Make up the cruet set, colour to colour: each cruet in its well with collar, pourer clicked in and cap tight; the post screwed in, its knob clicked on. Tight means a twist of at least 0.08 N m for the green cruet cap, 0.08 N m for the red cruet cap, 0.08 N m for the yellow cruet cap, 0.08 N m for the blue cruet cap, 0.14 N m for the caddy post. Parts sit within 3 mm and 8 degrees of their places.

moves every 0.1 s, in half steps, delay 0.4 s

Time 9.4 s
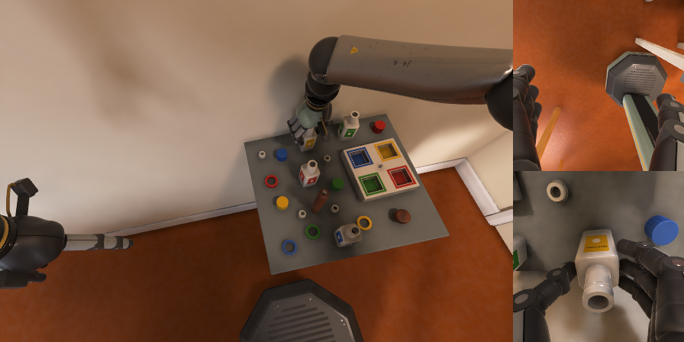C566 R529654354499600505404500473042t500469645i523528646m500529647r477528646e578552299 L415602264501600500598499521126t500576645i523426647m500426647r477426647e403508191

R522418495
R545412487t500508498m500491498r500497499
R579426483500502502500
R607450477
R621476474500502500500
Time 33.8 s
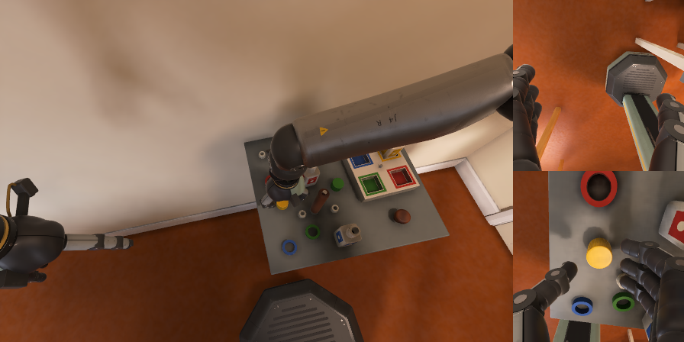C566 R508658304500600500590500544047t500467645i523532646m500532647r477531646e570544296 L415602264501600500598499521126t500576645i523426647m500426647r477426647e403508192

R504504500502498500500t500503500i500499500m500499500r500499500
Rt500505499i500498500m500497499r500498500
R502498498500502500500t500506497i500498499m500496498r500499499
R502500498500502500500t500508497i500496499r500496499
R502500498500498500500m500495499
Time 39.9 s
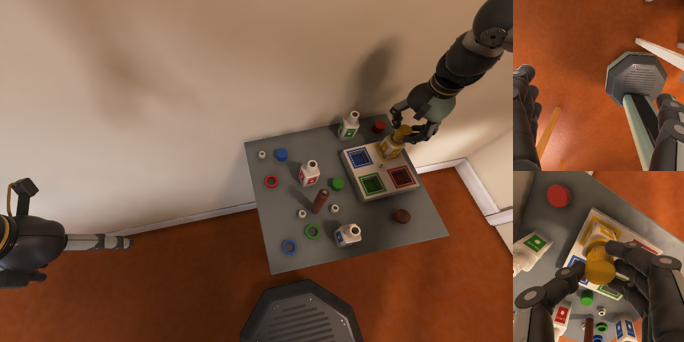C566 R589635342500600500565500424028t500478645i523516646m500524647r477516646e630542284 L416602264500600500598499521126t500576645i523426647m500426647r477426647e403508192

R502502496500614500500e496494500
R502500496498612500500
R502500496498612500500e498502502
R502502496498616500500e498496500
R500500496500614500500
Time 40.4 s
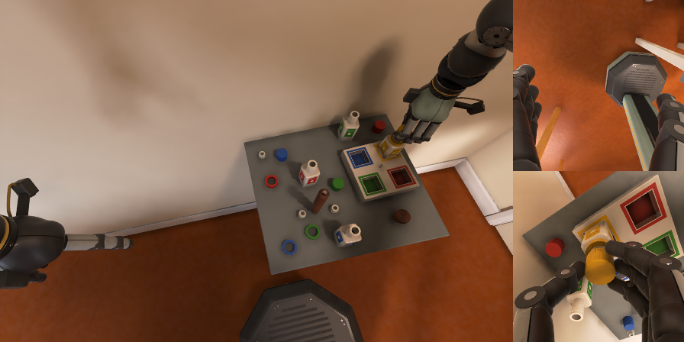C566 R590635342500600500464500407028t500478645i523516646m500524647r477516646e631544283 L416602264500600500598499521126t500576645i523426647m500426647r477426647e403508192

R498500496500614500500e498502502
R500502496500614502500e496496502
R500500498500614502500
R498500498498614502500e494502504
R500502498498614500500e492498505
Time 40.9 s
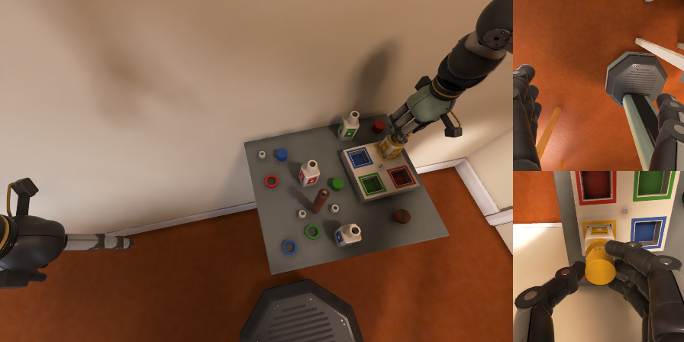C566 R590635341500600500401500486028t500478645i523516646m500524647r477516646e631544283 L416602264500600500598500521126t500576645i523426647m500426647r477426647e403508192

R500500498498614500500
R498500498500614500500e494496502
R500502500500614500500
R500500500500606500500t500506498m500491498
R500500500500568502500t500502500m500497500
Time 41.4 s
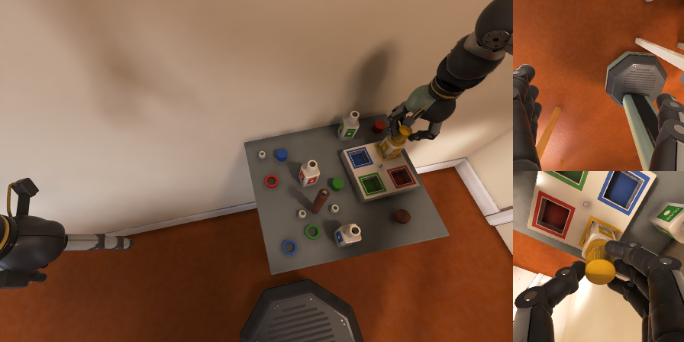C566 R589636341500600500440500580028t500478645i523516646m500524647r477516646e631544283 L416602264500600500598500521126t500576645i523426647m500426647r477426647e403508192

R502500498500526502500t500499500m500501500
R502500498500508500500i500501500r500501500
R502500498500494500500t500499500i500502500m500501500r500502500e492492503
R502500498500454500500t500499500
R504498496500414500500t500497500i500504500m500503500r500504500
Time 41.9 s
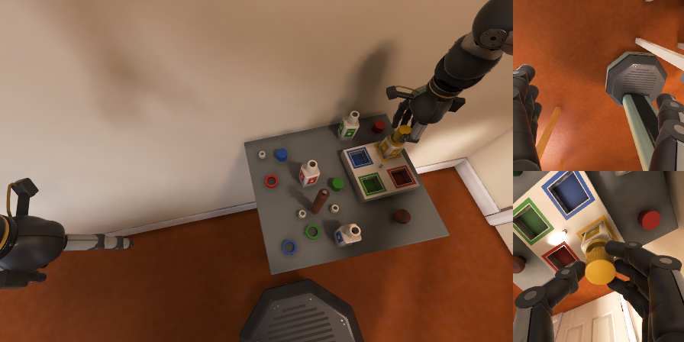C566 R588636341500600500528500596028t500478645i523516646m500524647r477516646e631546284 L416602264500600500598499521126t500576645i523426647m500426647r477426647e403508192

R504498498502396500500t500492499i500509500m500506499r500508500
R504498500502390500500i500509501r500509501e492482501
R502498498500390500500t500496500i500508501m500503500
R500496498502390500500m500499500
R502498500502390500500r500502500e488482501
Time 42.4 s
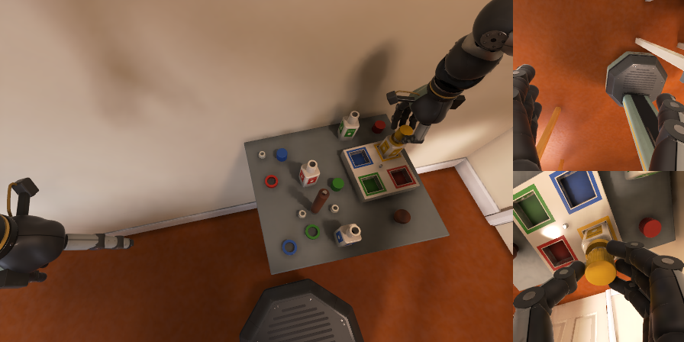C566 R589636341500600500500500600032t500476646i523518646m500526647r477518646e631544283 L416602264500600500598500521126t500576645i523426647m500426647r477426647e403508192

R502498500502392500500m500497500
R502498500502392498500r500501500e490496505
R500498500502392498500
R500500500500390500500
R500498500500388500500e494502504
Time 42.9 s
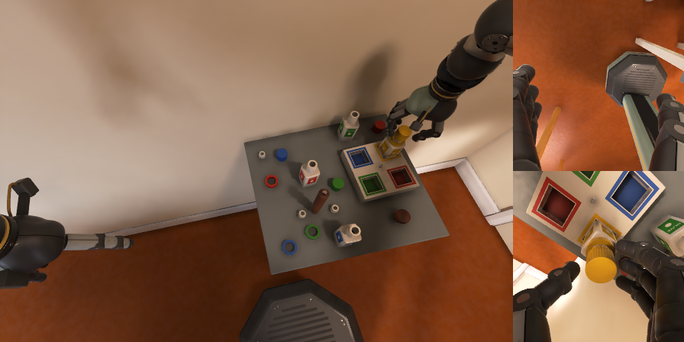C566 R590636341499600500414499551042t500470645i523527647m500530647r477527646e630540283 L416602264500600500598500521126t500576645i523426647m500426647r477426647e403508192

R500498498502390500500
R500500498502390500500e496506504
R500498498502392500500
R500500498502390498500e494502504
R498498500502392498500
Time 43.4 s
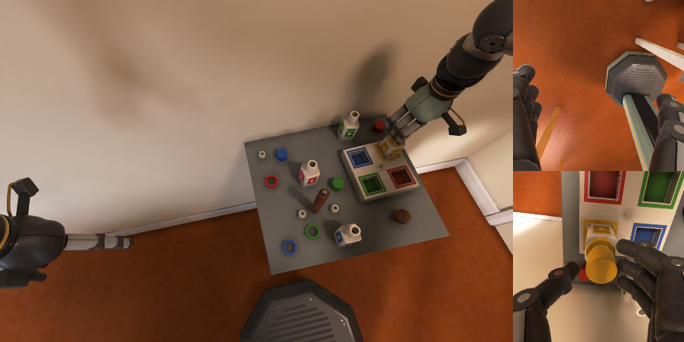C566 R589636342500600500412500453040t500470645i523527647m500528647r477527646e629538283 L416602264500600500598500521126t500576645i523426647m500426647r477426647e403508192

R498498498500398500500t500503499i500498500m500498500r500499500
R500498498500436500500t500506499i500495500m500495500r500496500
R500498498502476500500m500495500
R500498498502494500500t500505500i500495500m500495500r500496500
R500498498500498500500t500504500i500496500m500495500r500496500
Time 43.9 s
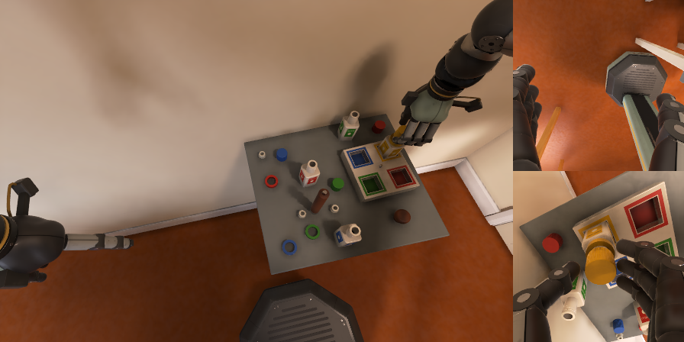C566 R589636342500600500495500400040t500470645i523527647m500528647r477527646e628538283 L416602264500600500598500521126t500576645i523426647m500426647r477426647e403508192

R502498498500498500500t500501500i500499500m500499500r500500501
R502498498500504500500t500504499i500499500m500497499r500499500
R502500498500544500500t500507498i500498499m500495498r500498499
R502500498500586500500
R502498498500604502500t500508498i500496499m500493498r500496499
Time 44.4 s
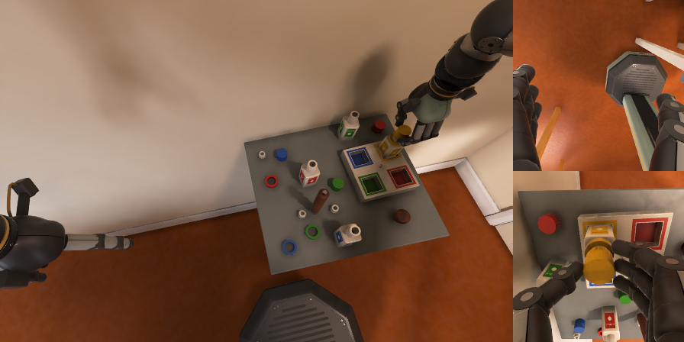C566 R589636342500600500525500403031t500475645i523522647m500524647r477523646e628537283 L416602264500600500598500521126t500576645i523426647m500426647r477426647e403508192

R502498498498610502500m500492498
R502500498498610500500m500491498
R502498498498612500500i500498500e500514504
R502498496500608500500m500490498r500499500
R502500496500608500500
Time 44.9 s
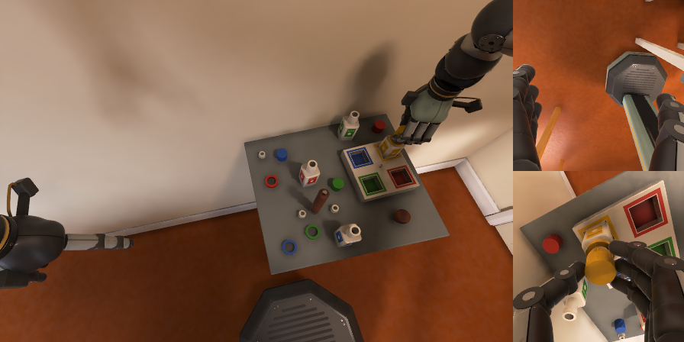C566 R589636342500600500474500404029t500478644i523519646m500525647r477521646e630540283 L416602264500600500598500521126t500576645i523426647m500426647r477426647e403508192

R502500496498610500500e498502502
R502498498498610500500e494494502
R500500496500610500500t500505499m500491498
R500500496500612500500e500500500
R502500496500610500500t500504499m500492498
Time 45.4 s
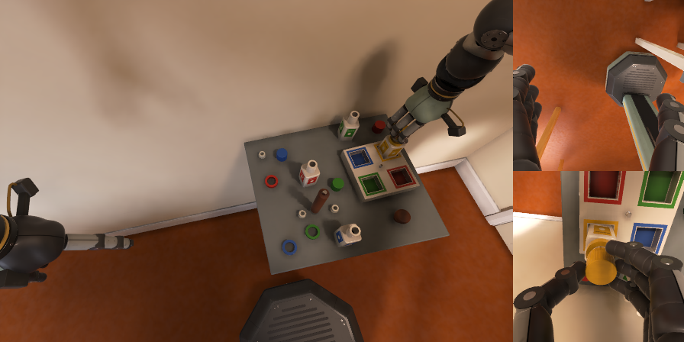C566 R590636341500600500407500463028t500479644i523517646m500525647r477518645e631545284 L416602264500600500598499521126t500576645i523426647m500426647r477426647e403508192

R500500498500610500500i500501500r500501500e496500502
R500500498498610502500t500504499e494496502
R500500498498608502500t500503499
R500500498500610500500e496506504
R500500498500604500500t500504499m500491498
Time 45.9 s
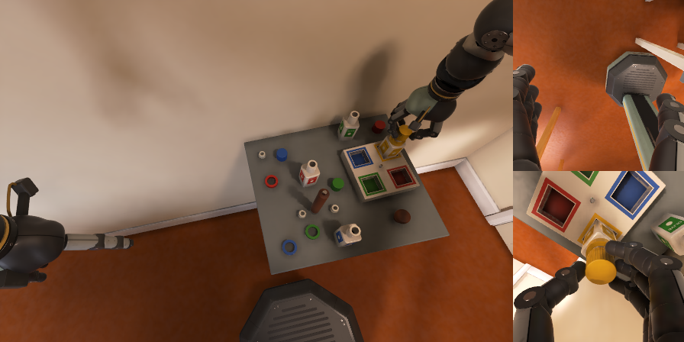C566 R589636341500600500427500569029t500479645i523516646m500525647r477518645e631545283 L416602264500600500598500521126t500576645i523426647m500426647r477426647e403508192

R500500498500564500500t500505499
R500500498500522500500t500506498i500499500r500499500
hold
hold
R500498498500502500500t500504499m500493499
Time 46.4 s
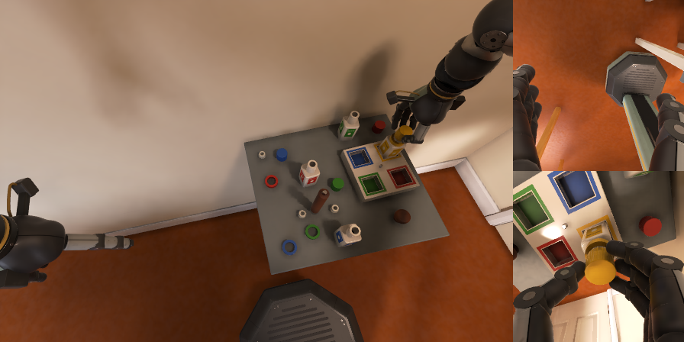C566 R589636341500600500520500598029t500478645i523517646m500525647r477519645e631545284 L416602264500600500598500521126t500576645i523426647m500426647r477426647e403508192

Rt500501500m500498500
R502500498500502502500t500499500i500501500m500500499r500501500
R502500498500496502500i500502500m500500499r500502500
R502500498500456500500t500499500m500501500
R502498498502414498500t500499500i500502500m500501500r500502500
